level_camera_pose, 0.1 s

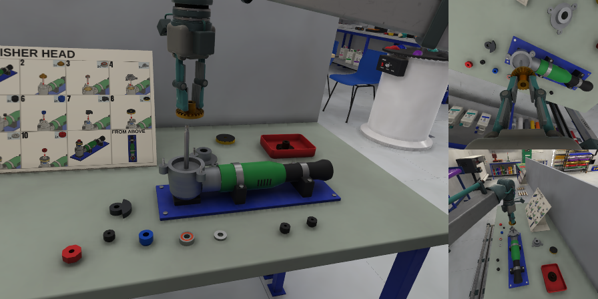R -53 178 567, 0 100 0, 76 0 65, 21. Base. Camera 403, 3 44 90, 100 -7 0
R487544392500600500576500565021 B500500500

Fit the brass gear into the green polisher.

R486548390500600500576500565017
